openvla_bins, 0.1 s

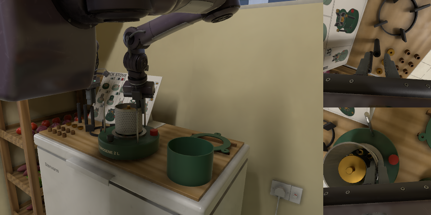R -80 10 871, 4 80 59, 99 6 -15, 4. L -356 -31 1114, -2 97 25, -25 24 -94, 29. Base. Camera 407, 2 -97 -25

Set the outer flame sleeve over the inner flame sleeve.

128 129 128 128 128 128 0 128 128 128 128 128 128 66 128 128 128
